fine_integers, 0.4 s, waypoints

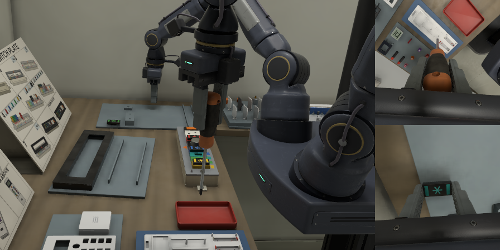R 430 -531 48, 0 0 -100, 11 99 0, 42. L 364 251 281, 0 0 -100, -79 -61 1, 33. Base. Camera 481 869 529, -12 -91 -38, -99 10 7
42992,-53083,4827,-1655,-31351,-1,4188,36375,25078,28101,28140,-13856,-29,3287,0,0,0

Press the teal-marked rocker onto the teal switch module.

41612,-46911,9827,-5873,-30854,3,3203,36371,25128,28100,28138,-13856,-22,0,2,-31,1
